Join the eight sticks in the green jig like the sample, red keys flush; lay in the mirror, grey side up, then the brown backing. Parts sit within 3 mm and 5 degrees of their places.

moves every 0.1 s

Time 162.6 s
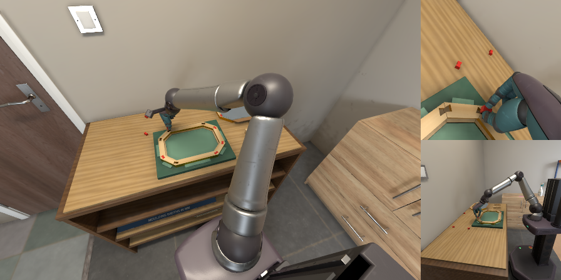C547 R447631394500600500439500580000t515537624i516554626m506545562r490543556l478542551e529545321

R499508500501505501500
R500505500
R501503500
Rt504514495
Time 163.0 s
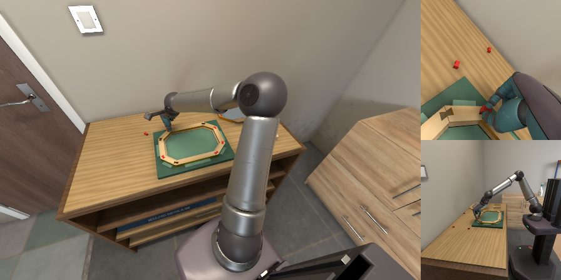C547 R447633395499600501443499582000t515537624i516554626m506545562r490543556l478542551e526544321

R501501499
R501500498
R501500498
hold
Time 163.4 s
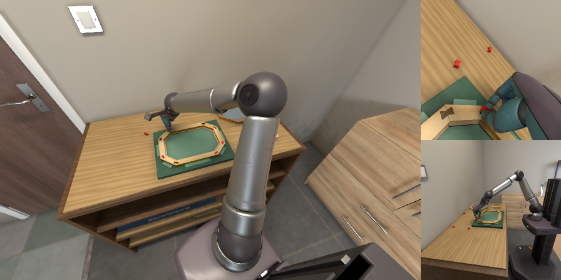C547 R447634394499600501443499582000t516537624i516554626m506545562r490543556l478542551e526544321

R501501499
R501501500499500499500t501514495
hold
hold
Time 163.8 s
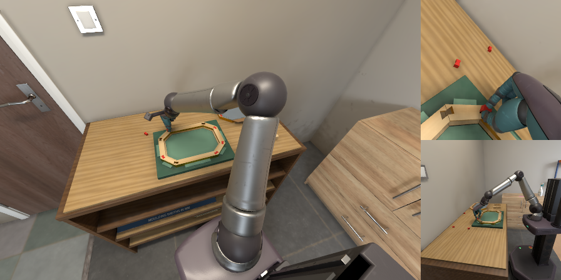C547 R447634395500600500443500582000t516537624i516554626m506545562r490543556l478542551e526544321

hold
Rt501510497i502488496
R501499499t501504499i501496499
Rt500499500i500501500
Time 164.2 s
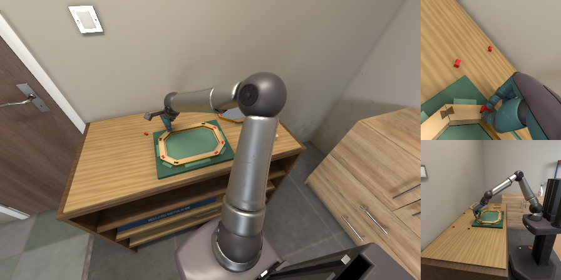C547 R447634394500600500443500582000t516536624i516554626m506545562r490543556l478542551e526544321

Rt500497500i499503500
R501496499t500495500i499505500
R502492497499500500500t500488500i499515499m500499505r500498504l500499504
R504489494498500499500t500491500i499512499m500499504r500499504l500499503
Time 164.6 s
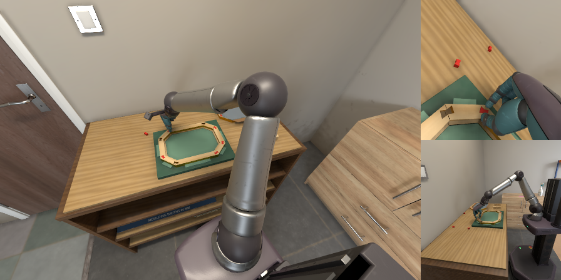C547 R447633394500600500443500582007t515530625i515560626m507545563r490543556l478541551e527544321

R506490491497500498500t500496500i500507499m500499508r500498507l501498506
R507494489496500497500i500501500m500500505r500499504l500500503
R507498490496500497500r500500503l500500503
R505503493m500500502r500500502l500500502
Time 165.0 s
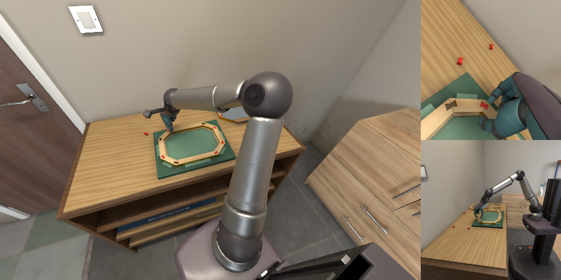C547 R449631391503600495443505582014t515526625i515568625m507544570r490541563l478540557e528543319

R503507496m500500502r500500502
R501510498m500500502r500500502
R501510499m500500502r500500502l501500501
hold
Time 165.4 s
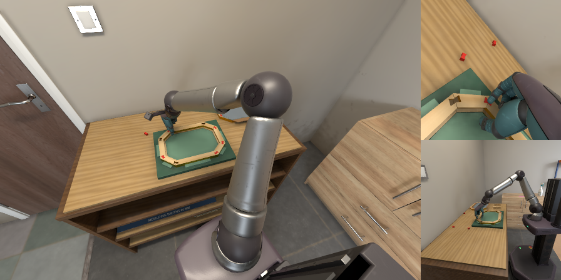C547 R450634390504600495443507582014t515526625i515567625m507544573r490541565l478540558e528543320

R501501499m500500502r500499501
R501491499l500499501
R499481502e505501499
R488476513500498500500
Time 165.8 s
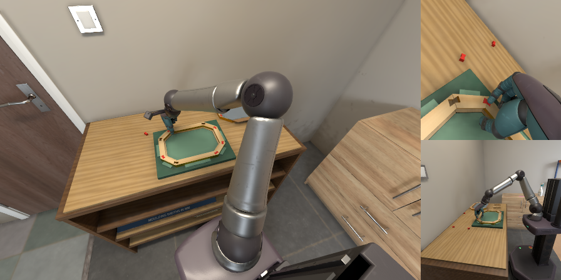C547 R450631390504600495443507582014t515526625i515568625m507543574r490540566l478539559e528543319

R477480526501495501500
R464489540501492501500
R457497548502491501500
R454502552502491502500
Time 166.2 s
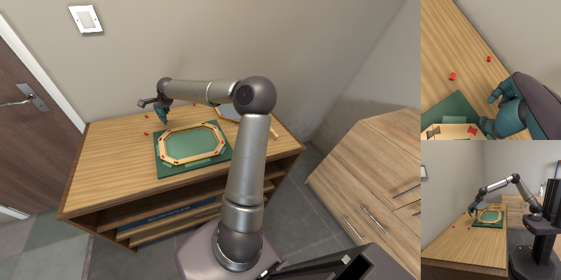C547 R439626403503600496437505577014t515526625i515568625m507544574r490540566l478539560e524551331

R453503553503491502500
R452503553503491502500e457555543
R453503552503491502500
R458503547502492502500
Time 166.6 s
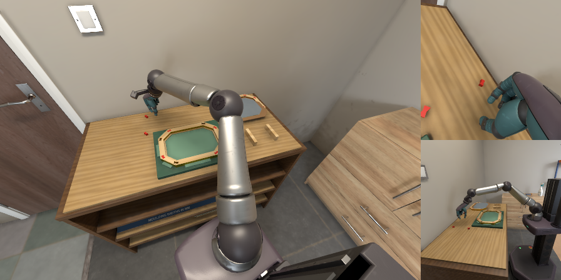C547 R422627421502600498428502570014t515526625i515568625m507544574r490540566l478539560e509570346

R466504539502493502500
R478508525502495501500
R488512514
R496509505
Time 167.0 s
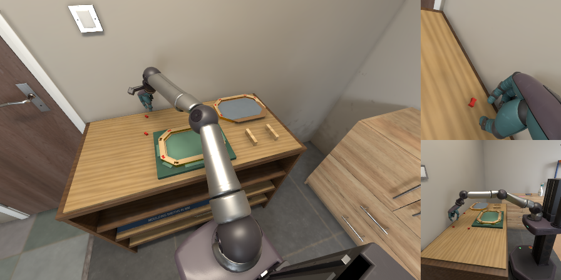C547 R412630432501600500423501564014t515526625i515568625m507544574r490540566l478539560e494585350

hold
hold
R501500500
hold
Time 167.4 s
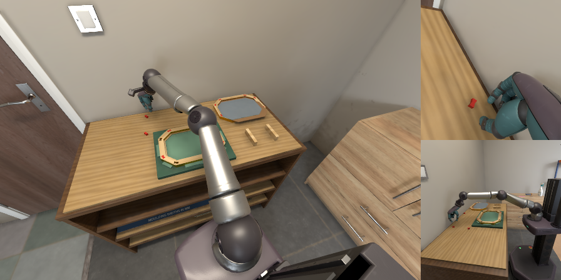C547 R412632433500600500424500564014t515526625i515568625m507544574r490540566l478539560e493586351

hold
R496503498
R492507498
R486513498
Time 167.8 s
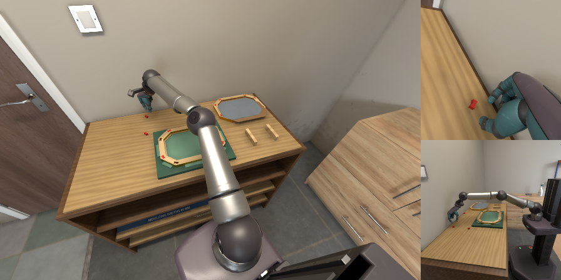C547 R410633433500600500424500564014t515526625i515568625m507544574r490540566l478539560e492587351

R485516499500500501500
R488519499
R493519499
R498516499
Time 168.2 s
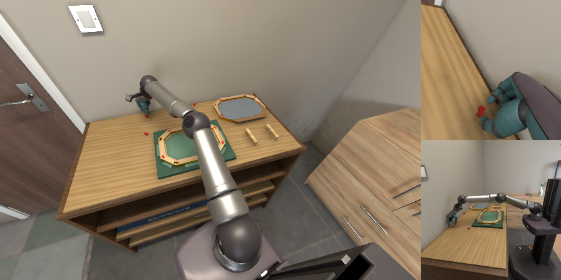C547 R406639433500600500424500564014t515526625i515568625m507544574r490540566l478539560e488591351

R500512498
R501506499
hold
hold
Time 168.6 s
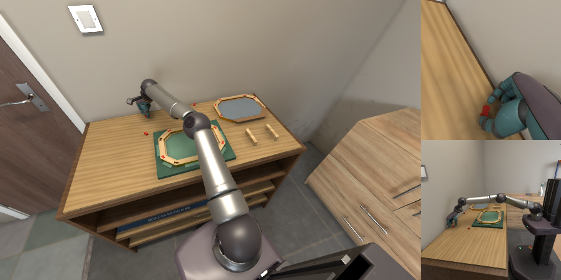C547 R405643433500600500424500564014t515526625i515568625m507544574r490540566l478539560e488592351

hold
Rt500505500i500495500
hold
Rt499505500i500495500
Rt499505500i500494500
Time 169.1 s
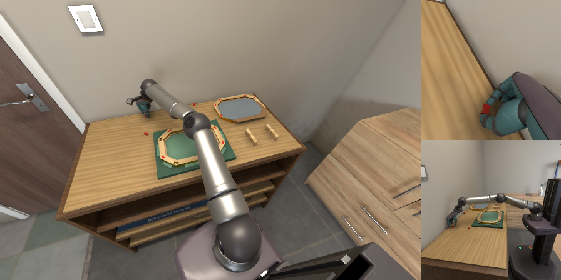C547 R405643433500600500424500564007t515531625i515563626m507544575r490540566l478539560e488592351

Rt500505500
Rt500502499i500497499
Rt501507497i501492497m500500498r500500498l501501499
Rt501513495i502487495m500500497r500500497l501500497
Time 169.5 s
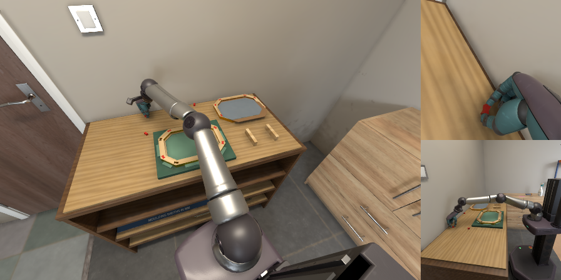C547 R405642433500600500424500564005t515532624i515561626m507544574r490540566l478539559e488592351

R501498499t502515495i503486495l501501497
R501488499i502487496m500500497r500500497
R502476498m500500497r500500497l501500498
R504462494500502500500m500500497l500500498
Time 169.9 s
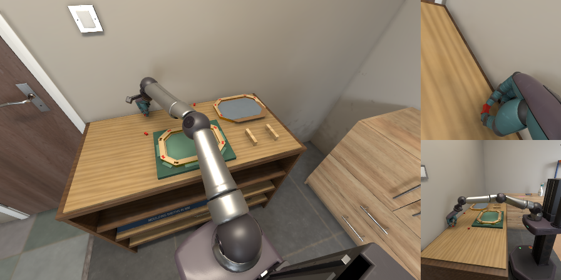C547 R405639432500600500424500564004t515533624i516561625m507544570r490540562l479540556e488591351

R508456489500505501500m500500497r500500497l500500498
R514464480499510501500e527461493
R520479473499514502500m500500497r500501497l500501498
R522491467498516502500
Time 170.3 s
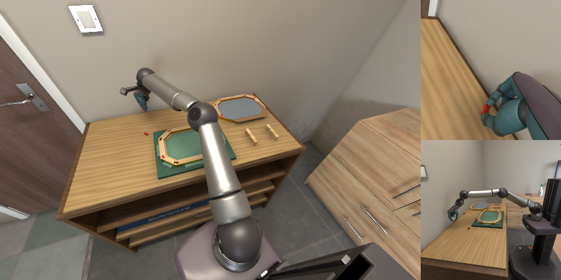C547 R409627427498600500431499572004t515533624i515561625m507544567r490540559l479540554e496578348

R526496461498519502500i502486495m500500497r500501498l500501498
R532498452497524503500
R538499444497528504500m500501497r500501498l500501498e524437451
R543499439497531504500e518440442
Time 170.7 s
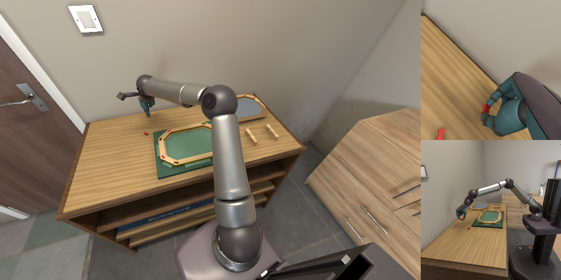C547 R419626411494600498453499588004t515533624i515560625m507544564r490541557l478541552e507557336

R543499437498532504500e510447437
R543499437498532504500r499502499
R539499440498530504500
R535500448498526503500
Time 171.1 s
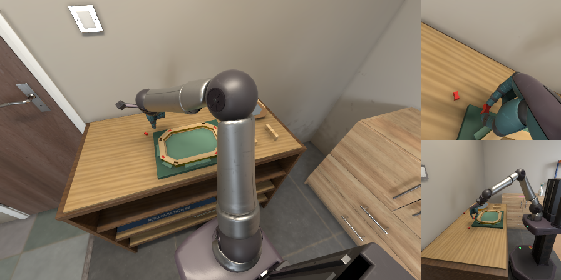C547 R434625390488599500489499599005t515533624i515560625m507545563r490543556l478542551e510539313

R526504460499520502500
R516511475499512501500
R507513488
R502510495
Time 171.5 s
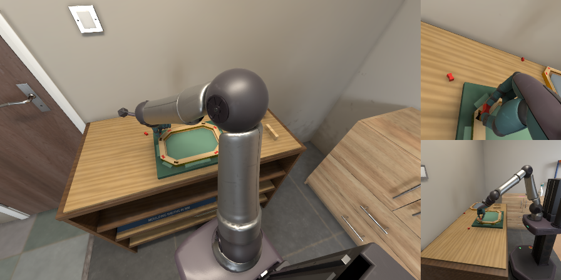C547 R440628380486599501508500600005t515533624i515560625m507545563r489543556l478542551e510535303

hold
R501500499
hold
hold
R500504499500502500500
